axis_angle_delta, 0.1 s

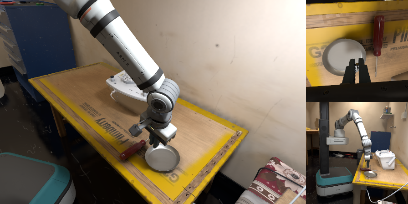R 185 -628 87, 22 11 -97, 47 86 21, 7. Base. Camera -262 -711 528, 83 18 -52, 23 -97 4

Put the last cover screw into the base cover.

position: 1.8 3.0 3.7; rotation: 0.41 -0.41 -0.81 26.4; gripper: 0.0
base: 0.0 0.0 0.0
